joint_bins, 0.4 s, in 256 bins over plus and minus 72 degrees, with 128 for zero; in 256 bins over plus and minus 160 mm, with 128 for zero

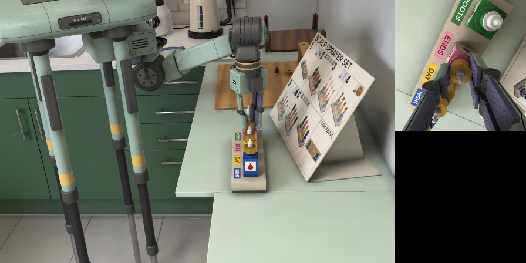R joints 33 108 73 86 -108 -107 -35, 330 -514 1014, 0 0 -100, 100 2 0, 25. Torso joints 604. Base. Camera -245 -1577 1585, 33 83 -44, 91 -40 -7

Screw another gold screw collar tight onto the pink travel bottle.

128 128 128 128 127 128 213 0 127 128 128 128
